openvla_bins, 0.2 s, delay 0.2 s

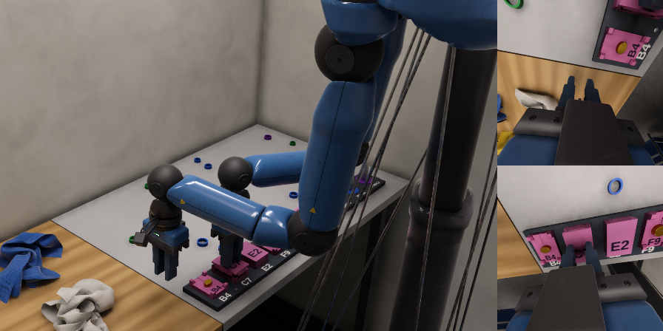R -41 216 1552, -5 89 46, 62 -33 71, 22. L -183 232 1478, -6 88 46, 78 33 -53, 22. Base. Camera 966, 5 -89 -46

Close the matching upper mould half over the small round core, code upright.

128 129 129 128 128 128 60 128 128 128 128 128 128 60 128 128 128
